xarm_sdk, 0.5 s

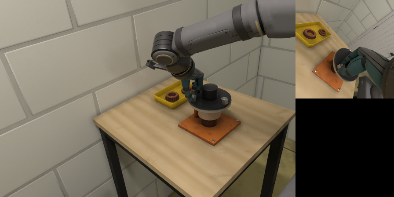R 473 86 124, 0 0 -100, -1 -100 0, 7, tips 12 26 105, 13 53 106, 6 38 53. Base. Camera 67 562 504, 69 -52 -51, -65 -75 -12
arm.set_servo_cartesian([473.2, 85.8, 124.4, 179.8, -0.2, -0.3])
arm.set_gripper_position(71)
arm.move_thumb(12.4, 26.4, 104.5)
arm.move_index(12.6, 53.2, 105.8)
arm.move_middle(5.8, 38.3, 52.6)
base.move(0.0, 0.0, 0.0)

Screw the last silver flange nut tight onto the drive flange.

arm.set_servo_cartesian([473.7, 85.0, 124.5, 180.3, 0.0, 60.6])
arm.set_gripper_position(147)
arm.move_thumb(12.4, 20.4, 104.5)
arm.move_index(12.6, 57.7, 105.5)
arm.move_middle(5.8, 35.8, 56.1)
base.move(0.0, 0.1, 0.0)
